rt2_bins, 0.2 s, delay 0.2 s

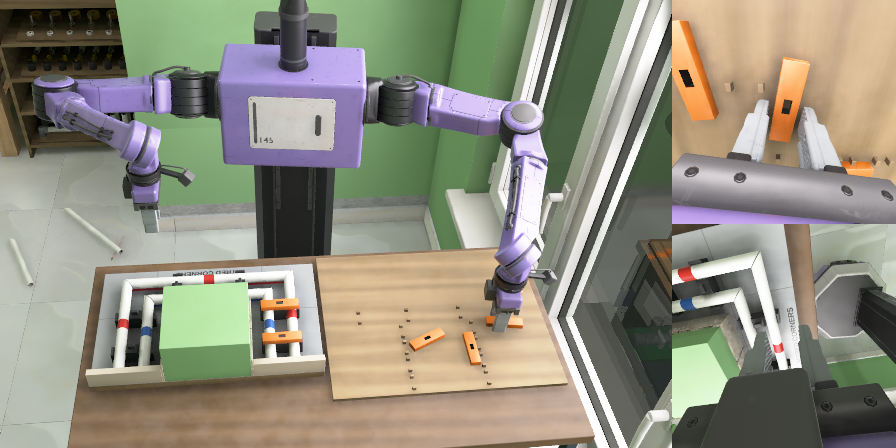R 384 -288 203, 0 -1 -100, -99 -11 1, 31. L 483 477 23, 0 0 -100, 100 -5 0, 33. Base. Camera 1578 57 1349, -72 3 -69, 0 100 4

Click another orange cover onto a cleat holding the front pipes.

0 128 128 128 128 128 128 170 128 128 128 128 129 128 255 128 128 128
